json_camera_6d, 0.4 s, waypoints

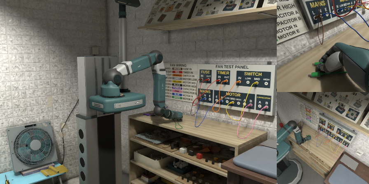R 292 195 1846, 20 39 90, 97 2 -22, 0, tips 17 34 124, 17 55 126, 6 44 67. Base. Camera 457, -1 -99 -14
{"arm": {"position": [0.292, 0.195, 1.846], "rotation": [0.105, -0.920, 0.379, 0.975, 0.020, -0.222], "gripper": 0.000, "thumb": [0.017, 0.034, 0.124], "index": [0.017, 0.055, 0.126], "middle": [0.006, 0.044, 0.067]}, "base": [0.000, 0.000, 0.000]}

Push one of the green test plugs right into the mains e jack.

{"arm": {"position": [0.288, 0.175, 1.823], "rotation": [0.117, -0.919, 0.377, 0.970, 0.024, -0.242], "gripper": 0.000, "thumb": [0.017, 0.042, 0.122], "index": [0.017, 0.047, 0.123], "middle": [0.006, 0.044, 0.064]}, "base": [0.000, 0.000, 0.000]}
